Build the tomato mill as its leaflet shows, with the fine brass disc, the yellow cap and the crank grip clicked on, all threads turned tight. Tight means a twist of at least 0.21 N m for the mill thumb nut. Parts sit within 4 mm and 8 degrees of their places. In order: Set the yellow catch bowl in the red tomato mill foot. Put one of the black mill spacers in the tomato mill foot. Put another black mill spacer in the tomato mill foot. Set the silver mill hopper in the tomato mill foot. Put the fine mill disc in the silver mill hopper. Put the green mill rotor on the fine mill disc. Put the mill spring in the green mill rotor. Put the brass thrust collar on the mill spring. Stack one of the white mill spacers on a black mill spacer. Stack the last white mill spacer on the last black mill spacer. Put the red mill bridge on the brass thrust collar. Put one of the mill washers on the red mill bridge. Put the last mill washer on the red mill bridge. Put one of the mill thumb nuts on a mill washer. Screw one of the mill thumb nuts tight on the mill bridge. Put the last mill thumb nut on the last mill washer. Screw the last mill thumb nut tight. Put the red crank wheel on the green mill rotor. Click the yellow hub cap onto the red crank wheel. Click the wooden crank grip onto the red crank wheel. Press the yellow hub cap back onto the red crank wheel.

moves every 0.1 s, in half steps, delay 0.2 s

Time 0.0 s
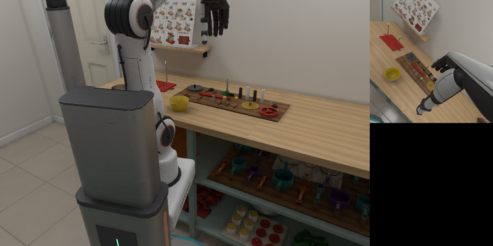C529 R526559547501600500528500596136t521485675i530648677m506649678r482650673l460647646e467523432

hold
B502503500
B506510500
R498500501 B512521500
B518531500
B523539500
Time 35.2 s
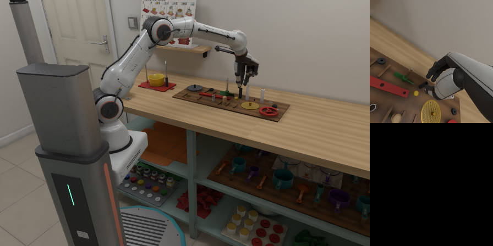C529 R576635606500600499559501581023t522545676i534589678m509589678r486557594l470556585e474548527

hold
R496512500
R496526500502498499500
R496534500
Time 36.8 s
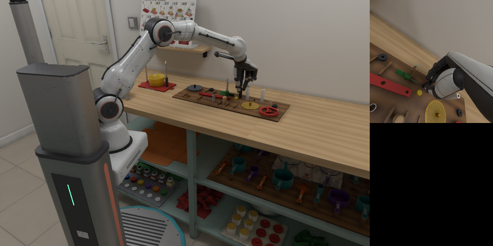C529 R575642607500600499558500582014t522548676i534582678m509584678r486557594l470556585e475549527

Rt500501500i499500500m500499500
Rt501505498i499499498m500498498r500500498l500500499
Rt501510497i499497498m500496497r500500496l500500496
Rt501513496i499495498m500494497r500500496l501500496
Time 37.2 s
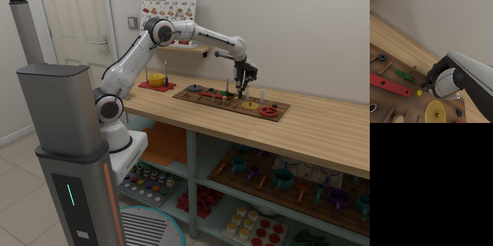C529 R575641607500600499558500582010t521549677i533579678m509582679r486557594l470556585e475549527

Rt500511497r500500496l501501496
Ri499494499r500500496l501501496
Rr500501496
Rr500501496l500501497
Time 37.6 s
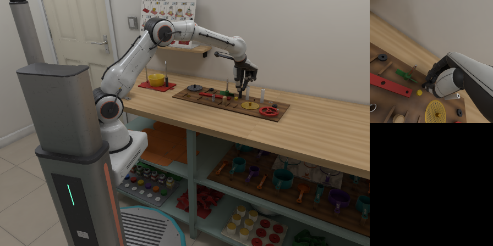C529 R575642607500600499558500582008t522551676i533579678m509581678r486557589l470557580e475549527

Ri499495498r500501496l500501497
R497494499
R497476497i499496498r500501496l500501497
R493456499t500507498i500498499m499496498l500501497
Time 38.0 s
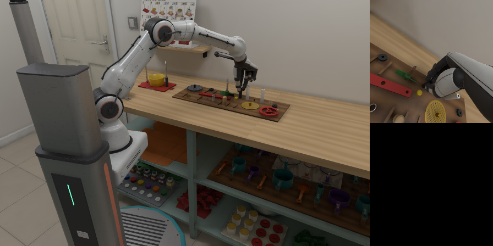C529 R575642607500600499558500582008t522551676i533578678m509581678r486558584l469558576e475549527

R481438497m499495498r500501497
R462434498r499502498
R439434500500498500500t499508498i499497499
R419440504t499509497r499502499
